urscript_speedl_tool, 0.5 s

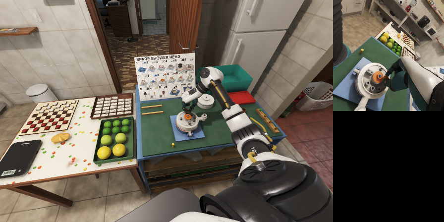R 117 558 520, 0 100 0, -99 0 -14, 1, tips 16 35 124, 17 58 125, 6 45 63, -10 43 56, -22 42 51. Base. Camera 701, 0 74 68, 100 0 0

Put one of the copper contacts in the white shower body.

speedl(in_tool([0.001, -0.001, 0.005, -0.01, -0.03, 0.11]), a=5)
rq_move(255)
set_thumb([0.000, 0.000, 0.000])
set_index([0.000, 0.000, 0.000])
set_middle([0.000, 0.000, 0.000])
set_ring([0.000, 0.000, 0.000])
set_little([0.000, 0.000, 0.000])
set_base([0.000, 0.000, 0.000])
